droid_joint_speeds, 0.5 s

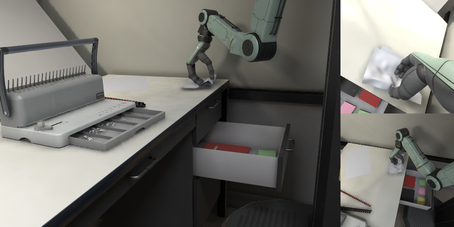R joints 41 10 103 7 -105 -39, 421 -272 346, -43 0 -90, 90 -1 -43, 43, tips 20 24 149, 27 86 150, 5 86 150, -16 88 145. Torso joints 609. Camera -13 1172 619, 37 -89 -27, -92 -38 -3

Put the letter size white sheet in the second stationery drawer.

[-0.11, 0.16, -0.23, -0.17, -0.13, 0.06, 0.73, 0.001, 0.005, -0.001, 0.000, -0.005, 0.000, 0.000, -0.005, 0.000, 0.000, -0.008, 0.000, 0.000]
